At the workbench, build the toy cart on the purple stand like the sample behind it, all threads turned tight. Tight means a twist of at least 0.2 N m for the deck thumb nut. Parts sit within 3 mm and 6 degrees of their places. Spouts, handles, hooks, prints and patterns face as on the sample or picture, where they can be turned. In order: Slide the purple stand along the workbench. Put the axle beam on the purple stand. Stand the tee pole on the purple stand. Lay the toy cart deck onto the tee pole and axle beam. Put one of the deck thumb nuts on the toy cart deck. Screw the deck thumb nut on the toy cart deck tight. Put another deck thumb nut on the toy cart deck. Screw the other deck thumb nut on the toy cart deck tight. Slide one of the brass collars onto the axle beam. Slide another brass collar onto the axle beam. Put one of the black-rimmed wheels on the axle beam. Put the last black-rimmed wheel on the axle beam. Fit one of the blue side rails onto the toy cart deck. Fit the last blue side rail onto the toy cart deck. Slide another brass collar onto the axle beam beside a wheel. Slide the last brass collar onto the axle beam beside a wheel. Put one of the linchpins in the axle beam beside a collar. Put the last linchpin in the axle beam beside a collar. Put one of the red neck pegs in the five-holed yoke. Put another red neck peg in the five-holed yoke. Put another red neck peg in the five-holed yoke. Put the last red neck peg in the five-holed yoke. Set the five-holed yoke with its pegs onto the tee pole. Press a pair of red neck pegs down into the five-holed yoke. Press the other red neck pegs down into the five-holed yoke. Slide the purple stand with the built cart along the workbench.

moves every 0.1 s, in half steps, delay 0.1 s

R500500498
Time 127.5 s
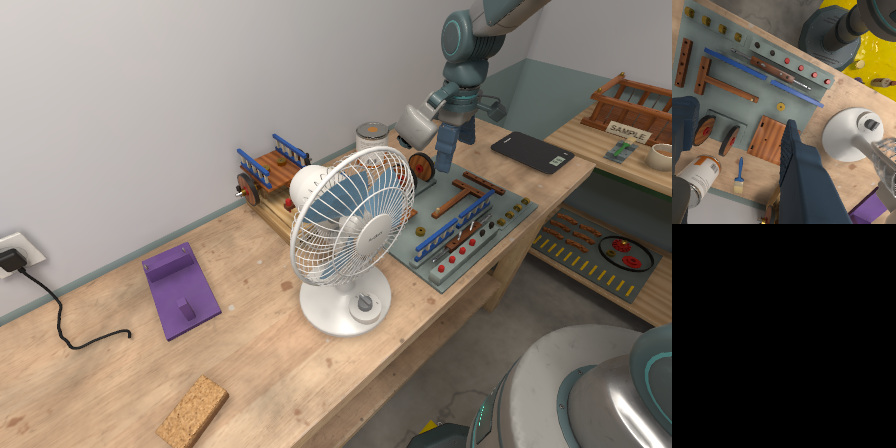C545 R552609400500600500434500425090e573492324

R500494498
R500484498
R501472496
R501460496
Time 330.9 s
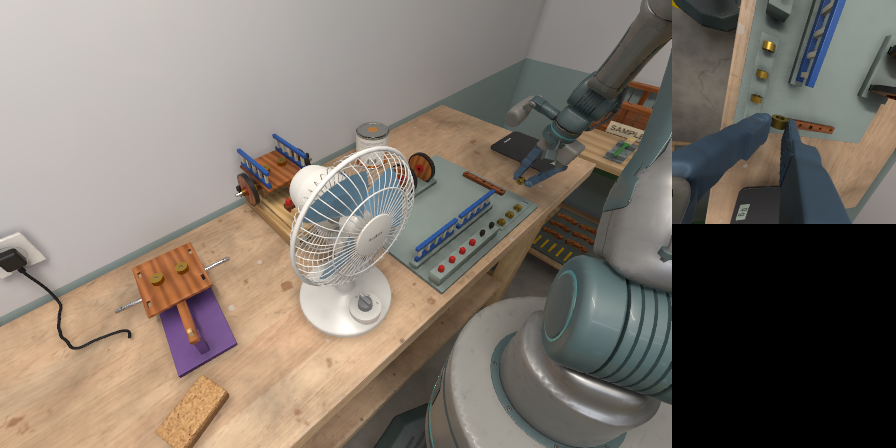C545 R613640431481596523438471572017e601513357

R373454471496478499500
R369460470497474497500
R369464470497472497500
R367466470495470497500
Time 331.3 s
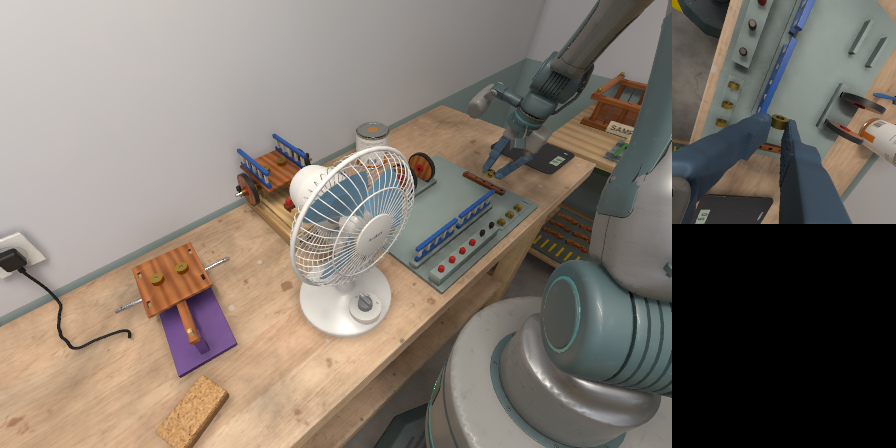C545 R587630425481596518426474562017e586503349

R369468470495470497500
R369470472497468497500
R367470470497468497500
R367470472497468497500
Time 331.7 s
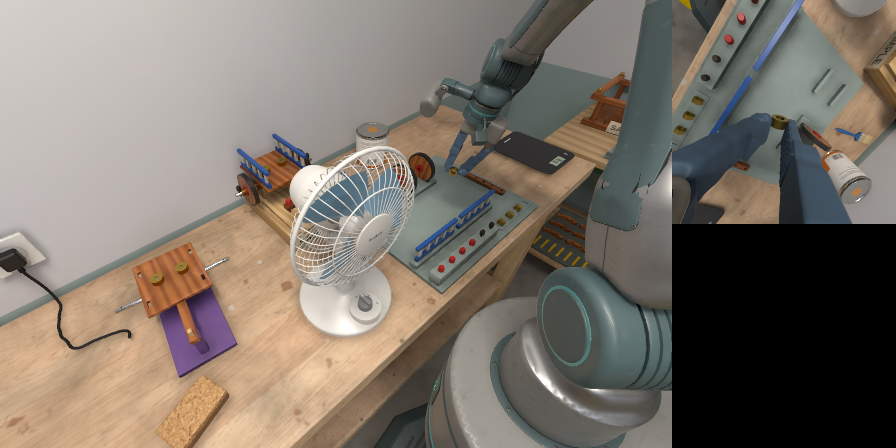C545 R561624420481598511414478546017e573498343

R367472470497468495500
R369474472497468495500
R367474470497466495500
R367474472497466495500
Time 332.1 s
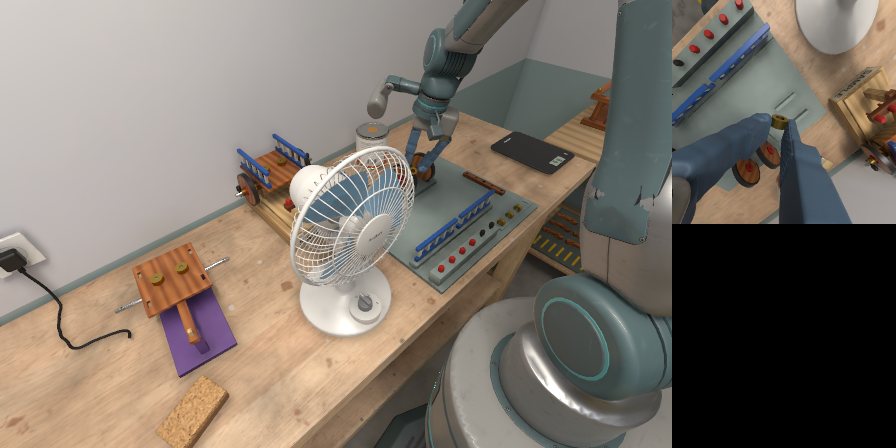C545 R534618414484599505405483526017e562496339

R367476470499466496500
R368478468499464496500
R368480466499462496500
R369484464499462494500
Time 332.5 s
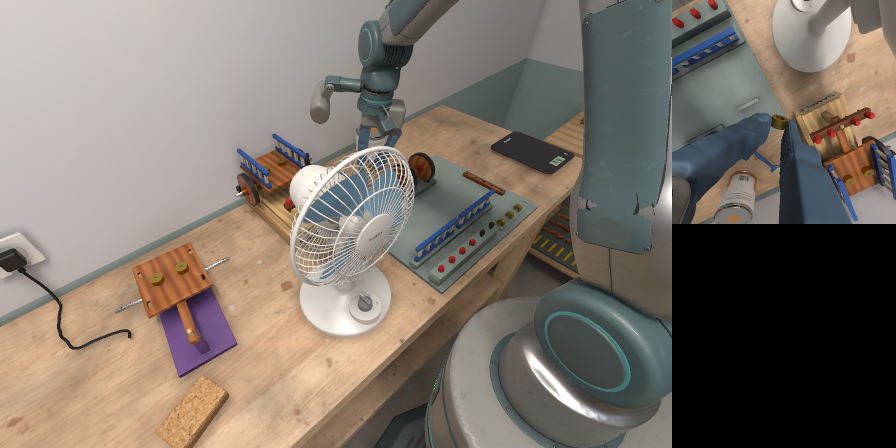C545 R507612407488599500401488501017e551497337

R369486462499460494500
R370488458501458494500
R373492456501456494500
R373494454502456492500
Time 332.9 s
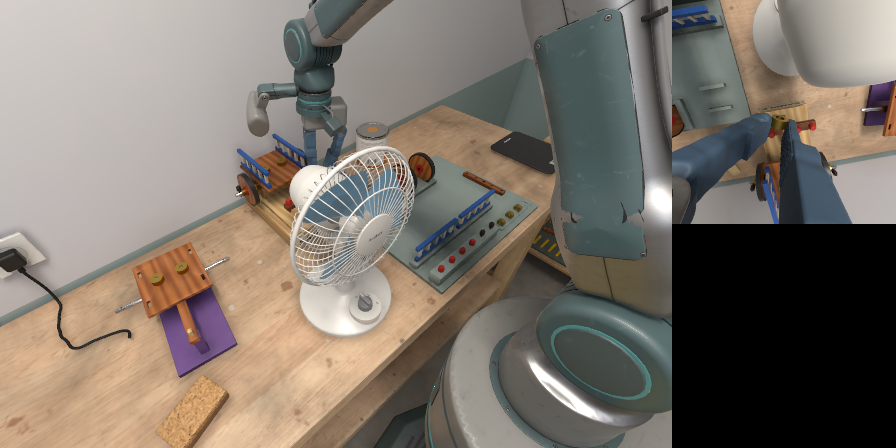C545 R480609399494600498404494473017e539500336

R373498453504454493500
R374502449504452493500
R377506445506450493500
R378508443506448493500
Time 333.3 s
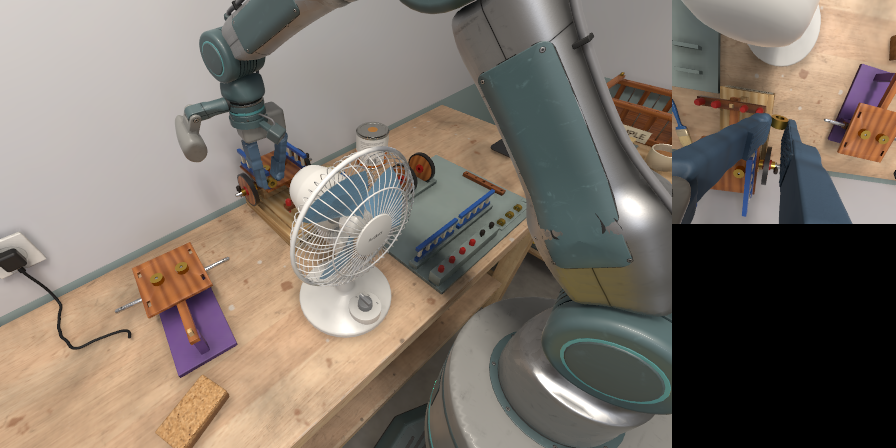C545 R454609390501600500418501443017e523507335

R380512440508446494500
R383518436507444495500
R386524433509442496500
R389528429511440496500
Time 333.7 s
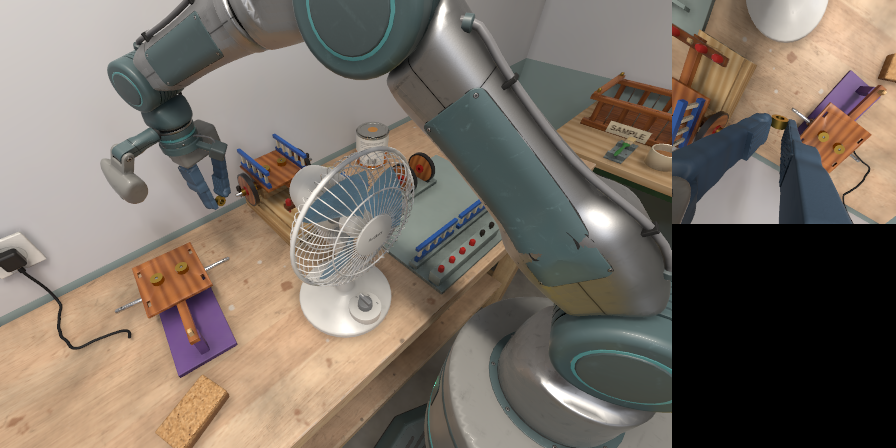C545 R429612377505600507447509416017e507517331

R391532428513438497500
R394536426513436499500
R394540426512436501500
R394542424512438501500
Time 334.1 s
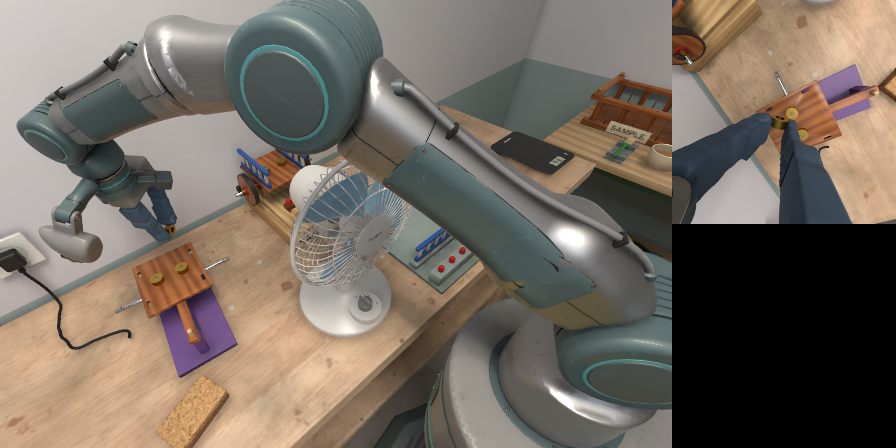C545 R409617364504599517483517403017e493529322

R396546425512438503500
R396550427511438505500
R399558430511440507500
R406568435511444507500
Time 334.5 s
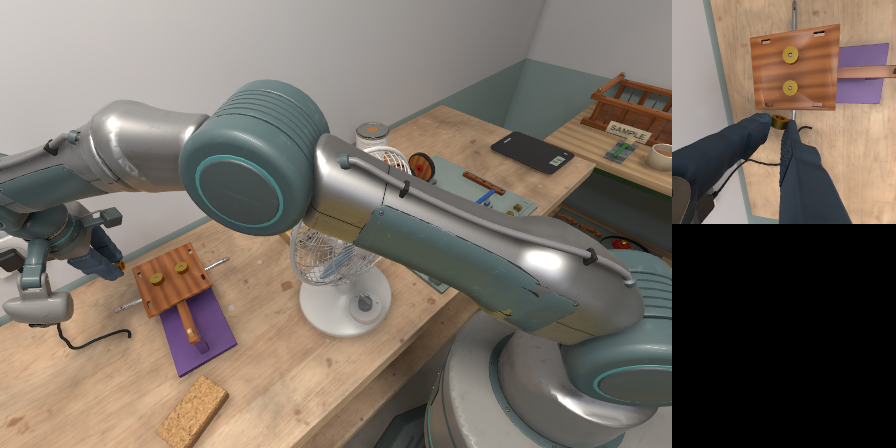C545 R384628346493596525531526409017e481543313

R433584454507460506500
R463596475503478505500
R487588493501490504500
R498570500
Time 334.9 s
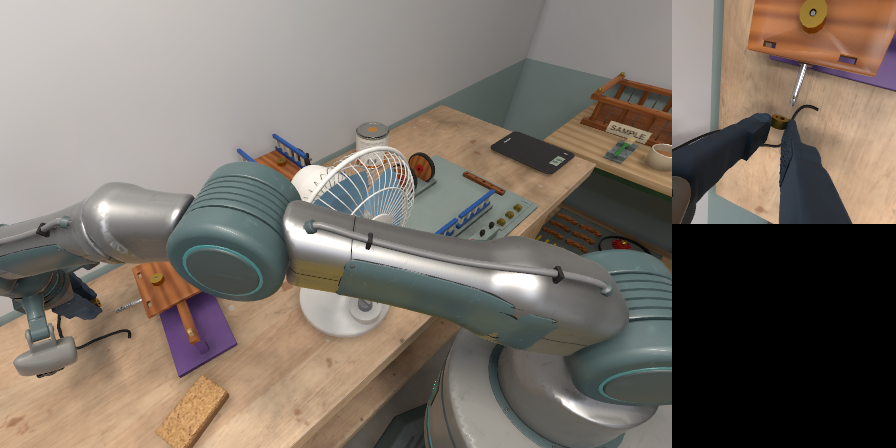C545 R372643338485595527551531420017e474560308

R504546501
R506532501
R504514501
hold
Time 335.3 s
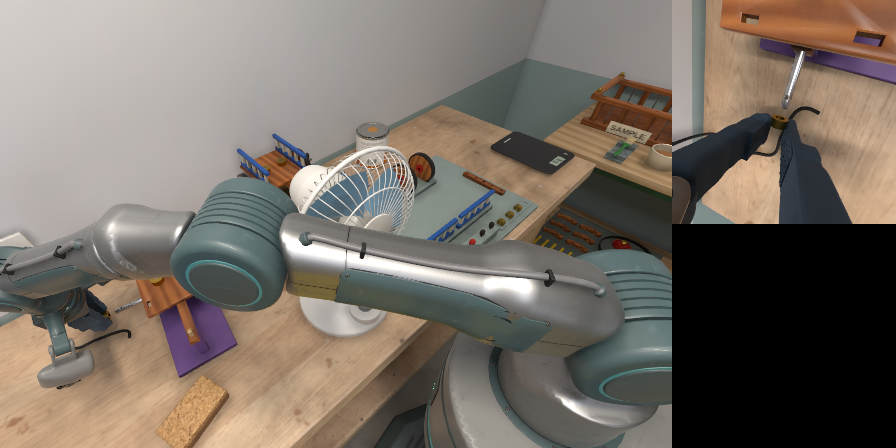C545 R372654337483595527552532421017e473565308

hold
R504500501
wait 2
R504500501
R505498503
R505498503
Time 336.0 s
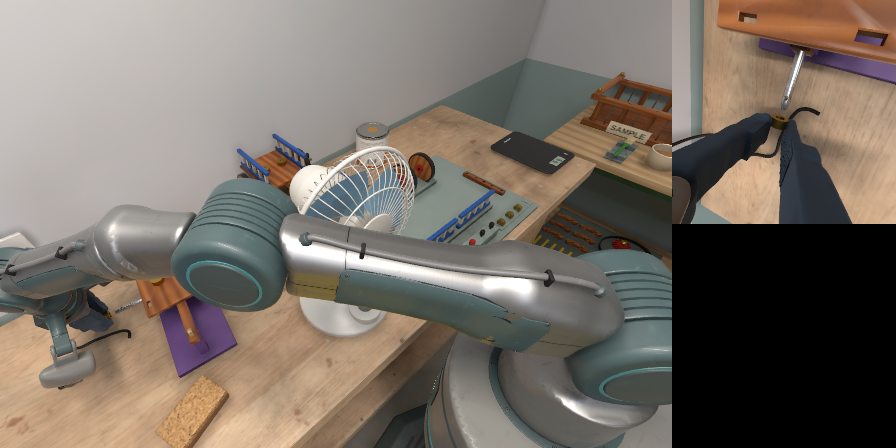C545 R372655337483595527552532421017e473565308

hold
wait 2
R504500499
hold
hold
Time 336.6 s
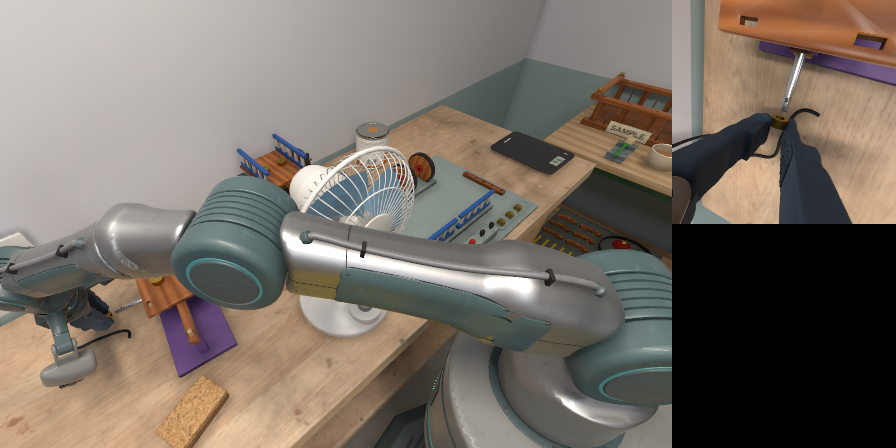C545 R372654338483595527552532421017e473565308

hold
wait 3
R509498504
R515498506498502500500
R513498505
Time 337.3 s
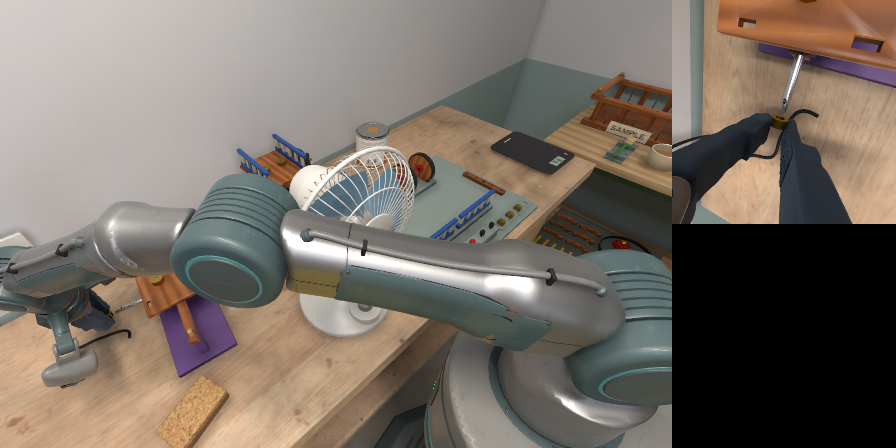C545 R372654338483595527552532421017e473564308

hold
hold
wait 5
R505498503
R511498505
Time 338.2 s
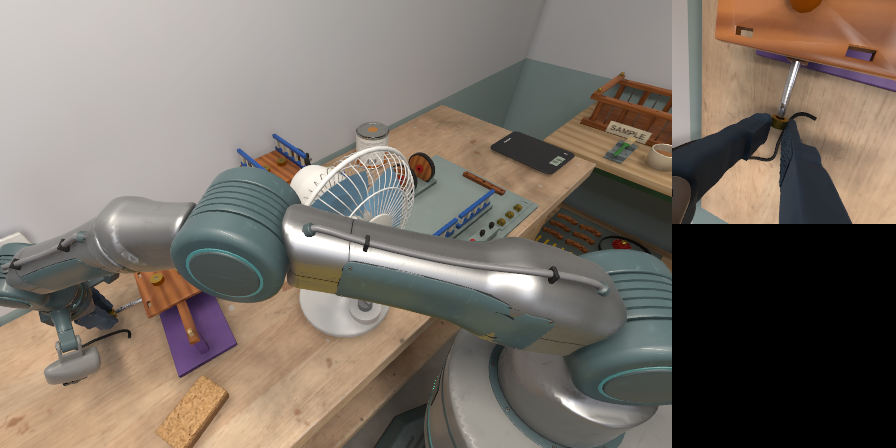C545 R374654339483595526552531420017e473563309

R515498507
R518498510
R522500513
R524500514
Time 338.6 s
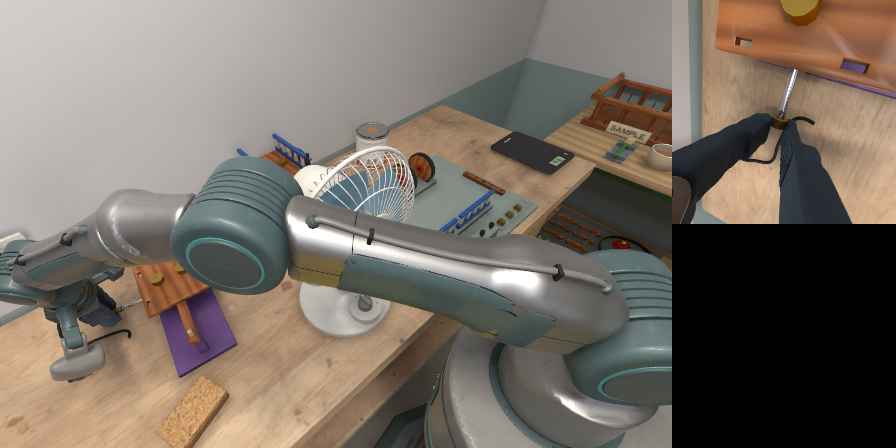C545 R376654340483595526552531420017e474559310

R527500514
R527500514
R527498514
R527500514500500498500
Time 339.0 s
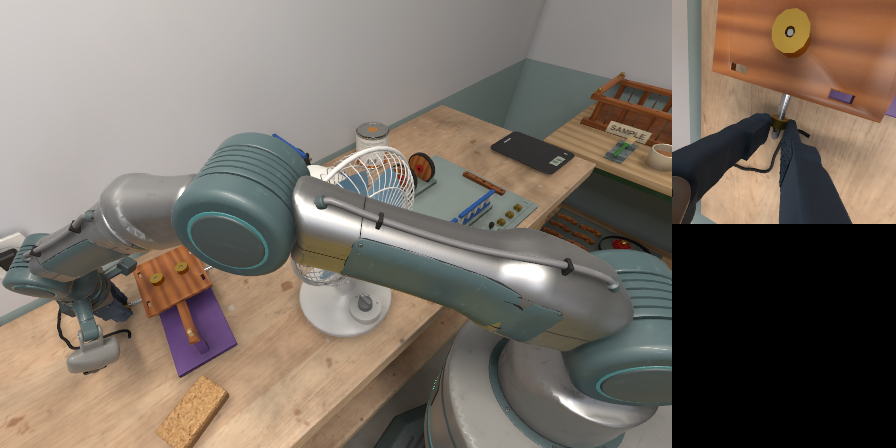C545 R380654343483595526552531420017e476554311

R526500514
R524502514
R515500507
hold
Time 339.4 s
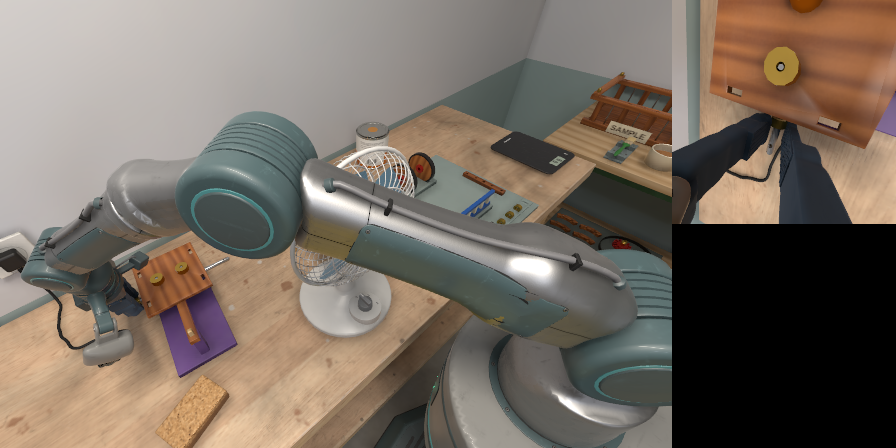C545 R385654346484595526552531420017e478550313

hold
hold
R502500500500500502510
R502500500500500502507
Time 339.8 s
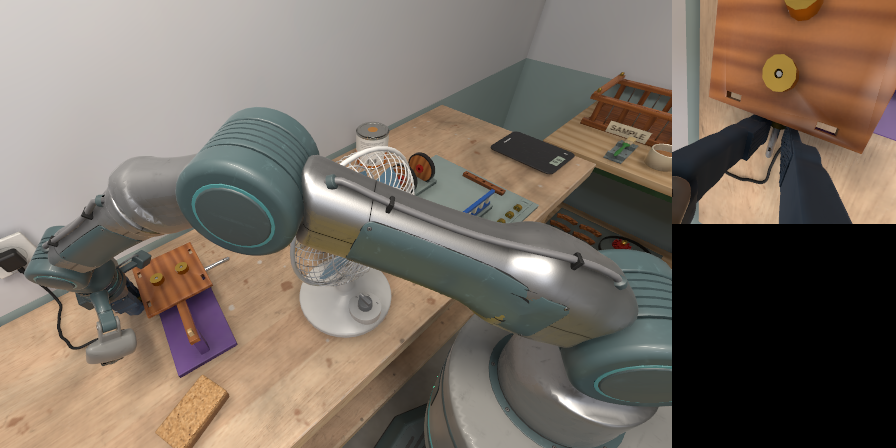C545 R386654346484595526552531420017e479549313

hold
hold
R504498499
R504492499
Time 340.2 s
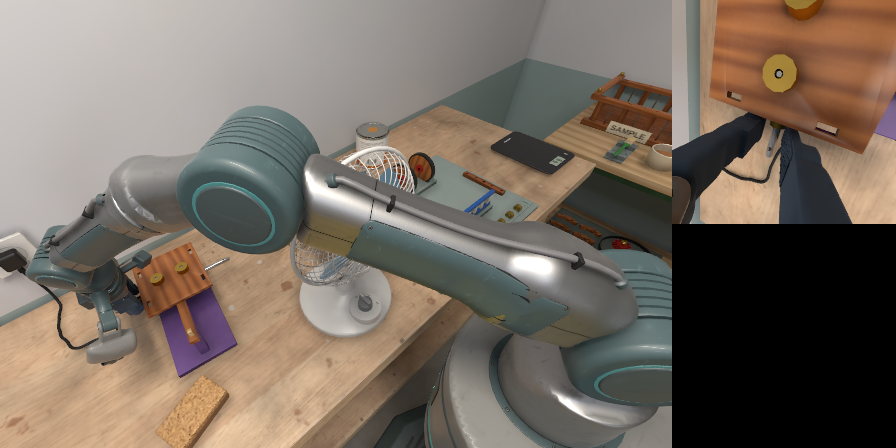C545 R385654346483595526552531420024e479549313

R503482497
R499460496
R500436498
R516414510498510500500
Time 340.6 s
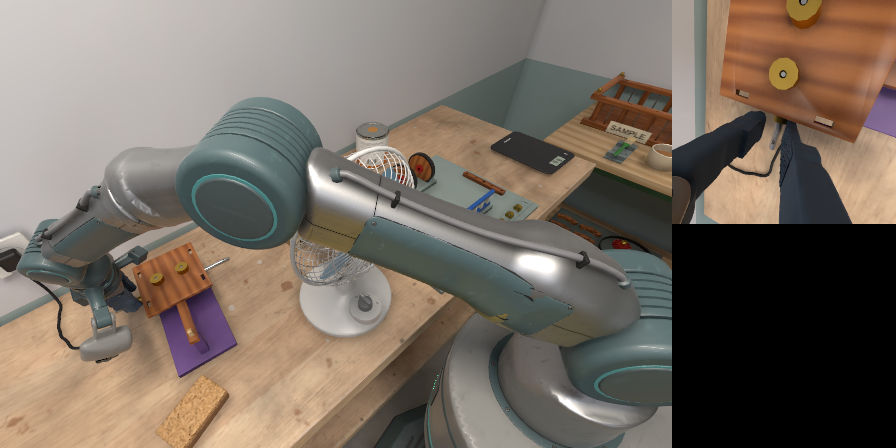C545 R385648346483595526552531420024e480547313

R539406525497522497500
R569412549493536496500
R592428564491548496500
R606444574489558495500
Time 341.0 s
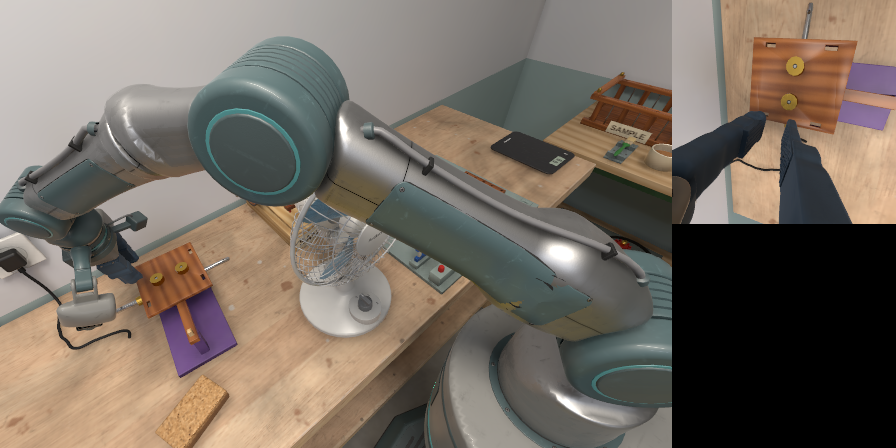C545 R395630352489596525537527411024e486535314

R608450574489560495500
R610454574488560497500
R610458574488560499500
R610460574488562499500
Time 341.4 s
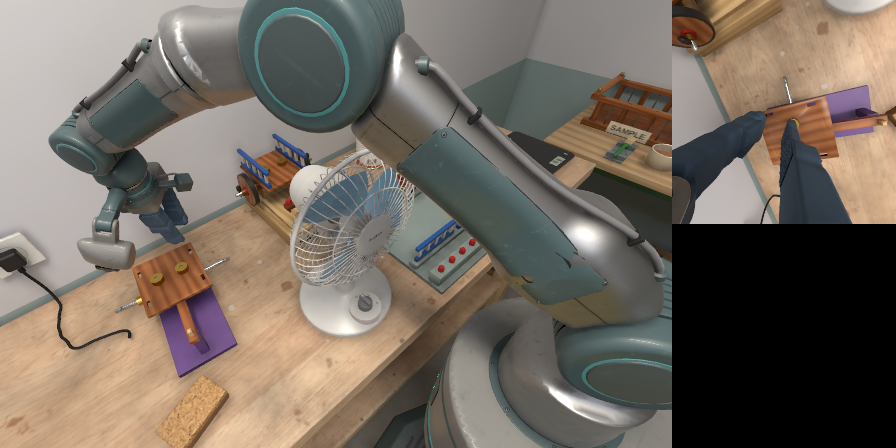C545 R416620368500598519497519402024e497524322

R613464573487562501500
R615468570489560504500
R618472566489558504500
R619476562491558504500
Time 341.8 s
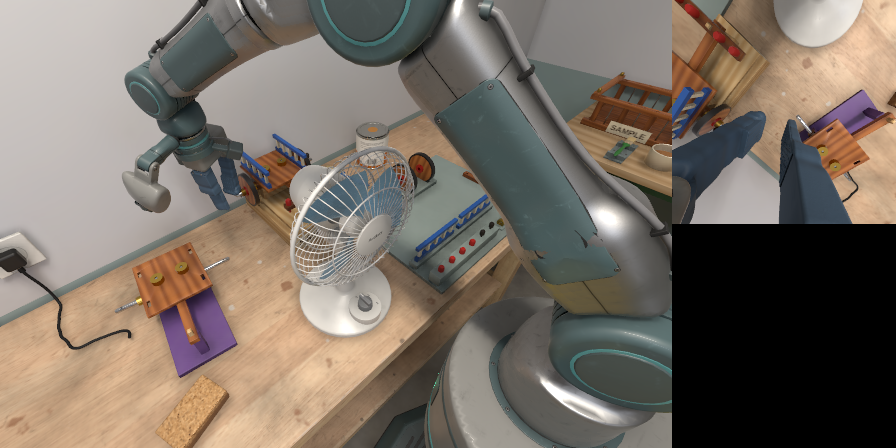C545 R436614381504599510461511409024e509515330

R620480558490558506500
R623484555492556506500
R626490551492556506500
R627494546494554507500
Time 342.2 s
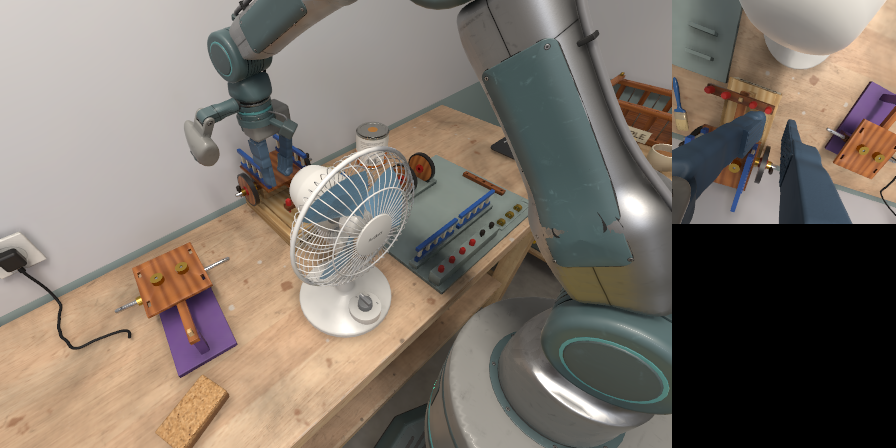C545 R463609395501600501424501436024e524507335

R628498542494552507500
R628502540496550507500
R629506538498550510500
R630510532498550510500
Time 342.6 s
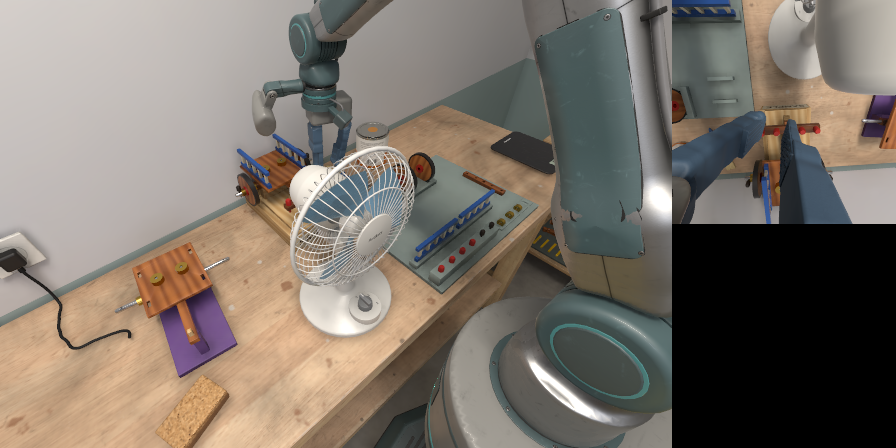C545 R486609403495600498407495464024e539501337

R633512530498548508500
R631516528501546506500
R632518524503546507500
R632520522503544507500
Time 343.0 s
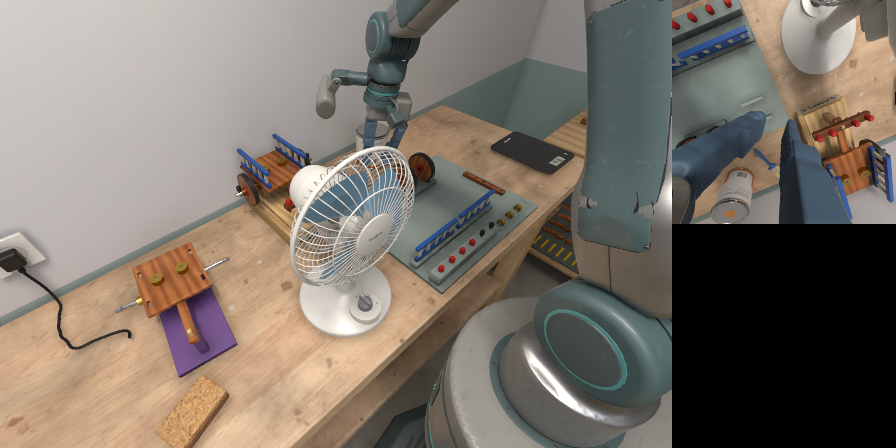C545 R516611411486599500401486502024e553497337

R632522522503544507500
R630524522503542507500
R631524520503542507500
R633526520503540505500
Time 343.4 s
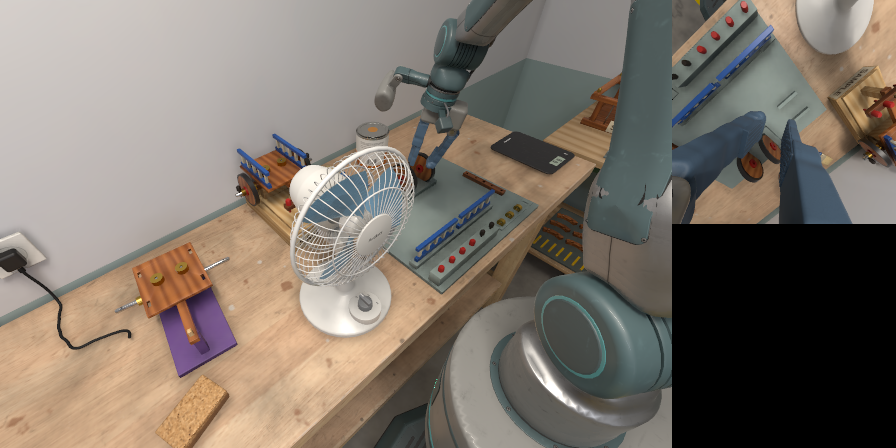C545 R540615415481598505406481529024e564495337

R633528520505540505500
R630530522505538505500
R630532522505538503500
R630536522505534503500
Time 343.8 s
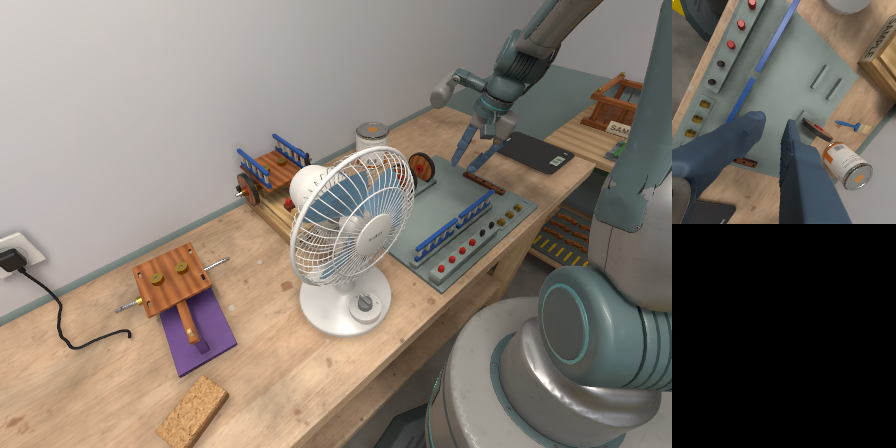C545 R570621420478597514422474556024e575496340

R631538520505532503500
R629544519504526501500
R625552518504520499500
R617564517502512498500
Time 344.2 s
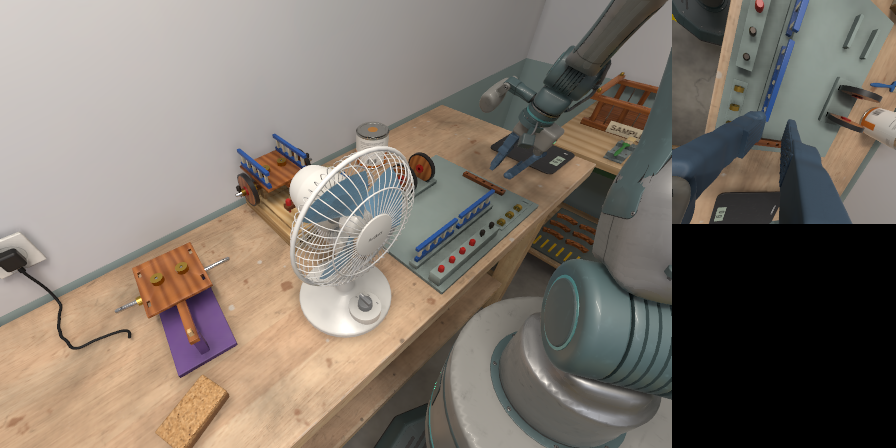C545 R594628424479596521435470570024e587501346

R608576512
R582582509
R556582507
R526572504
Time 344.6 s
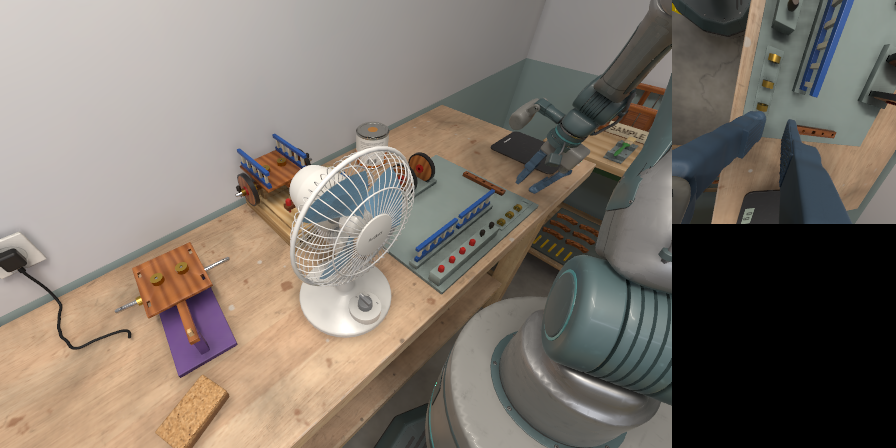C545 R617644427480595523439470573024e601511355

R508558500
R498542498
R498530498
R498516500
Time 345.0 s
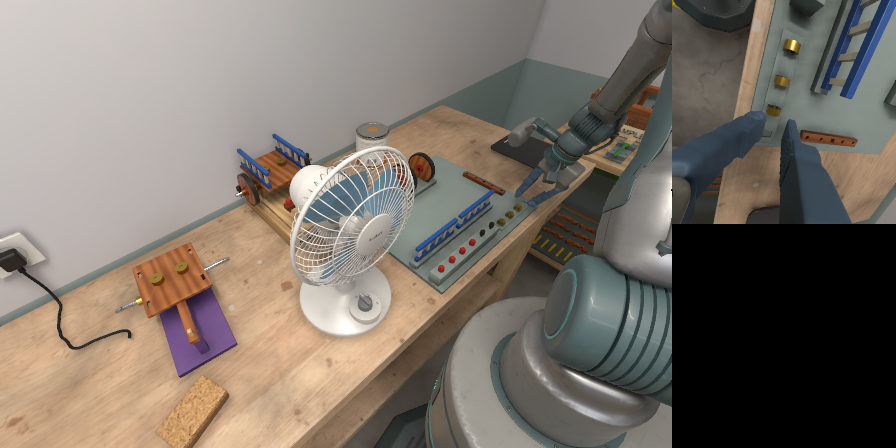C545 R620655428481595523439470573024e606518361

hold
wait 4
R498502498
R495502495
hold
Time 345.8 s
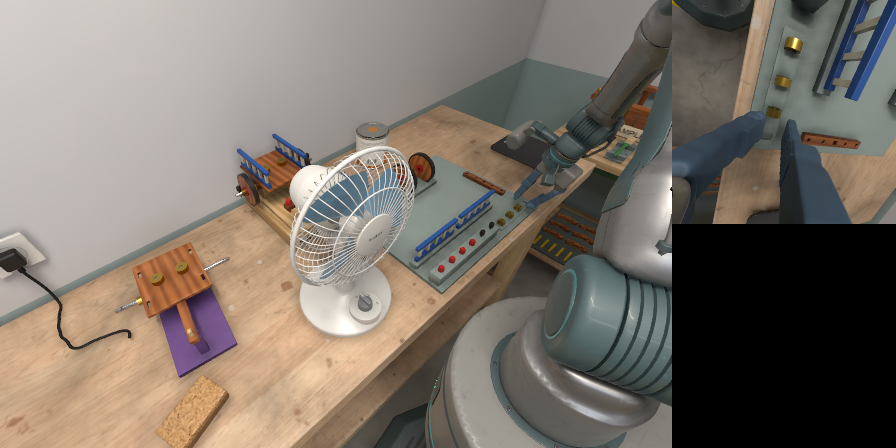C545 R619656428481595523439470573024e606519362

hold
hold
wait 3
R500514498500502500500
R502526498
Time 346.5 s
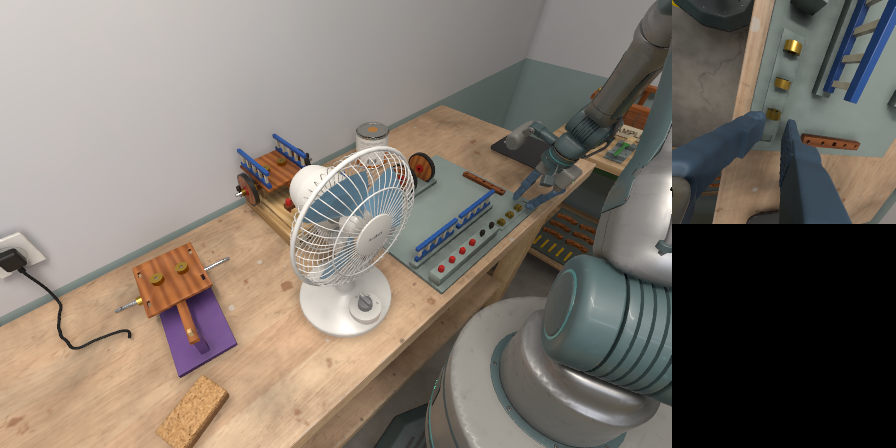C545 R619656427481595523439470573024e606519362

R500532498
R500528498
R498518498
hold
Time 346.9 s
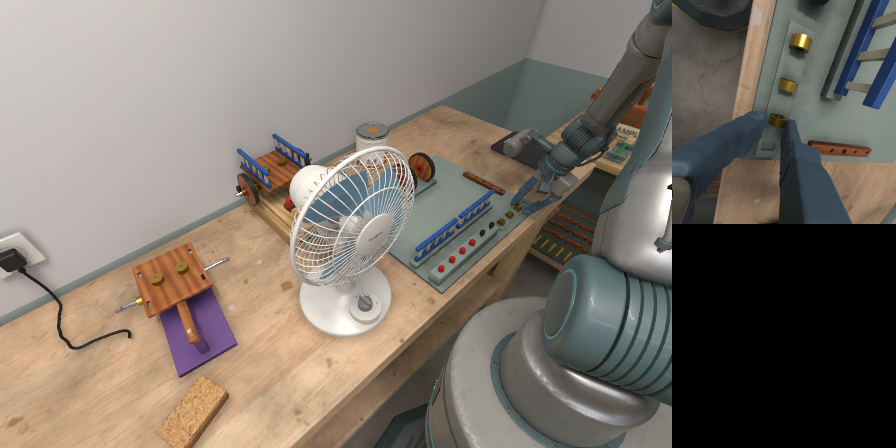C545 R619662427481596523439470574024e607523365

hold
R500502498502500500490
hold
hold
hold
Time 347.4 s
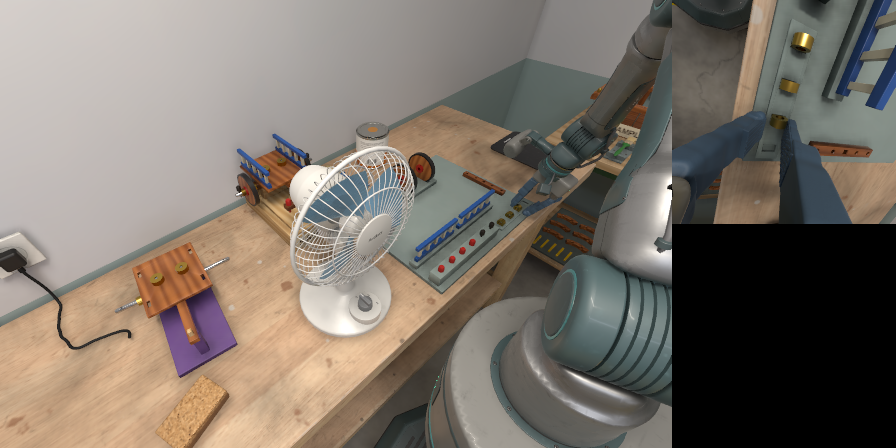C545 R619662427481595523439470573023e607523365

R496502501500500500500
hold
hold
hold
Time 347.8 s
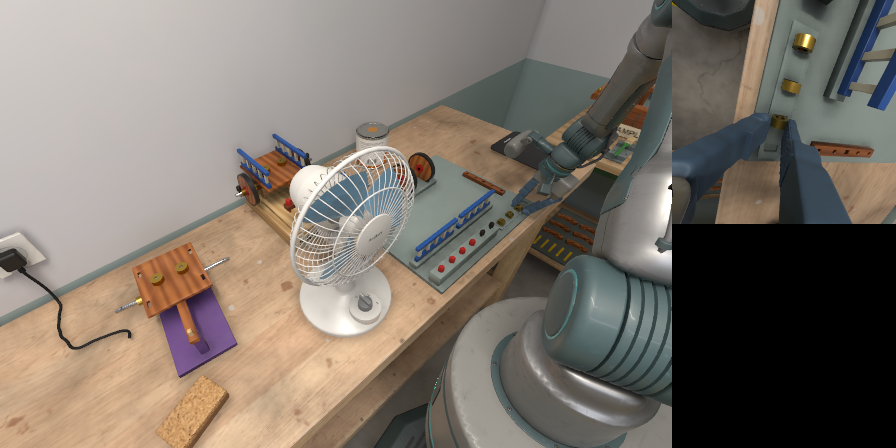C545 R619662427481595523439470574018e607523365

R496502501500500500506
hold
hold
hold
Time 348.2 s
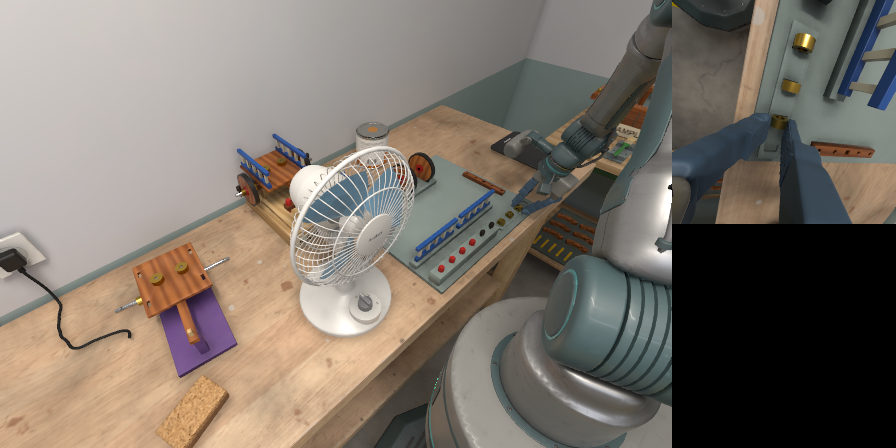C545 R619662427481596523439471574018e607523365

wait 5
R496502501502500500505
hold
hold
hold
hold
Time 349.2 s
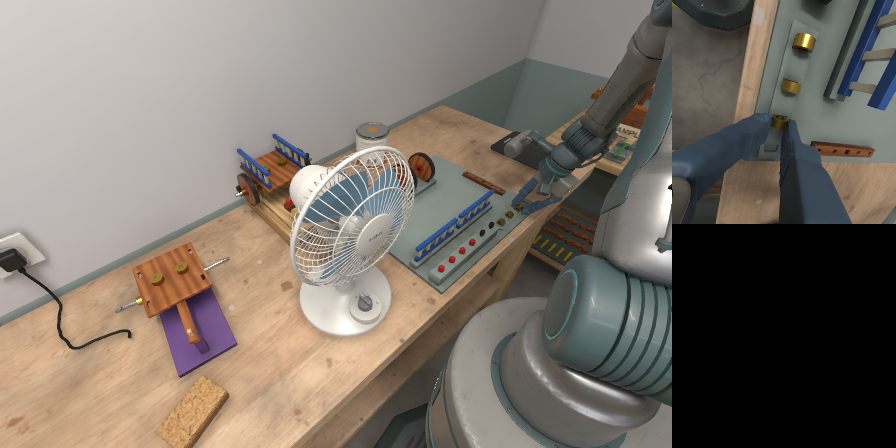C545 R620662427482596523439471574017e607523365

hold
R496486501
R493466503
R487438501
R473422502
R444410504
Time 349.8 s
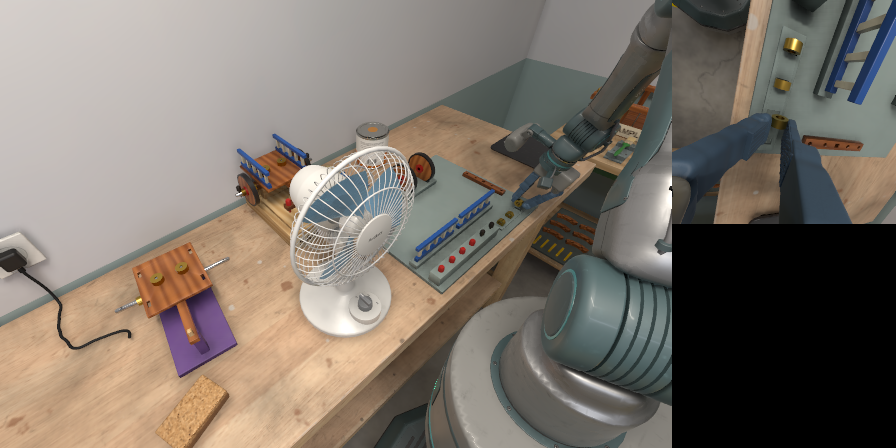C545 R618656428481595523439470574017e605519362

R415414503500502502500
R393426502
R382440498500502502500
R376450496500502500500
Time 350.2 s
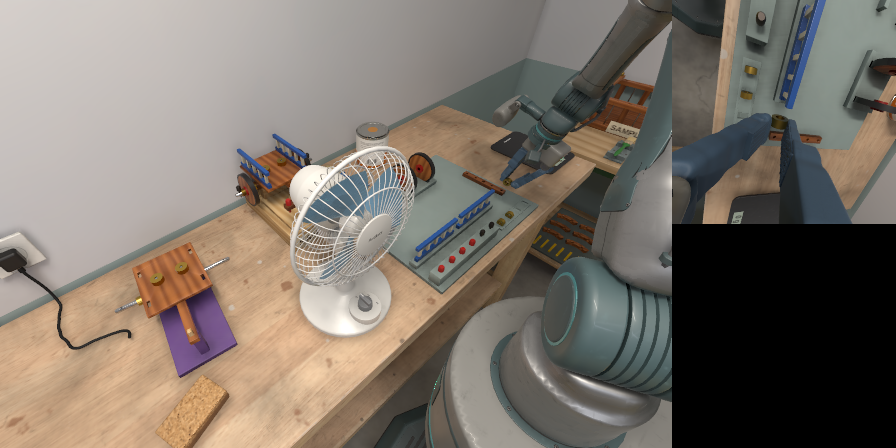C545 R603639429481595524440470574017e593507353

R374456494500502500500
R373460491
R371462491
R371464489500500502500
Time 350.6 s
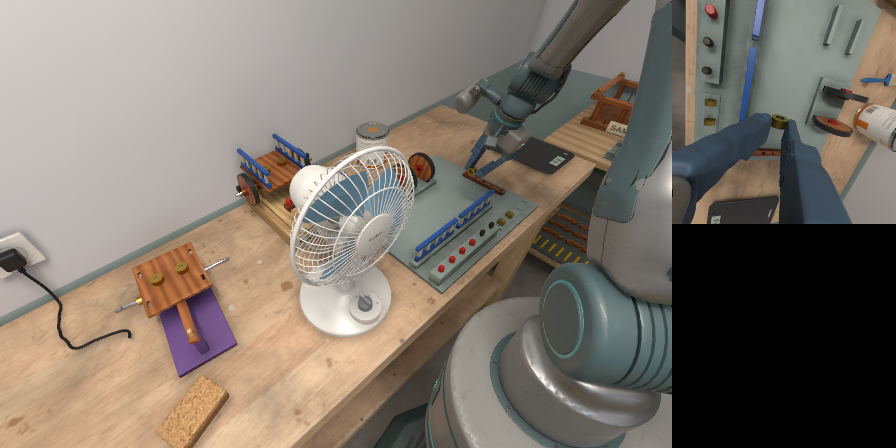C545 R577629428483596524442470576017e579500346

R371466491500502502500
R371466489
R371466489
R371466489
